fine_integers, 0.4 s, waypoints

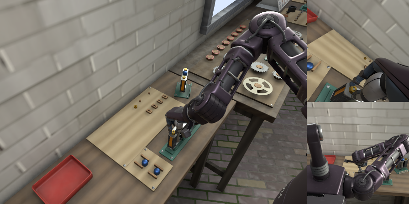R 437 -110 973, 0 0 -100, 99 -15 0, 0, tips 6 30 105, 20 45 106, 6 38 59, -9 35 52, -18 34 47. Base. Camera 223 276 1536, 44 -56 -70, -79 -62 1
43670,-11004,97281,-23845,-20439,30,0,599,3005,10519,2036,4527,10646,563,3782,5865,-865,3476,5225,-1765,3403,4714,0,0,0

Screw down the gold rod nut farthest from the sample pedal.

43669,-11013,97227,-23847,-20432,51,0,1557,3890,10254,1542,3761,10314,564,3776,5779,-870,3472,5217,-1728,3406,4731,3,-6,0
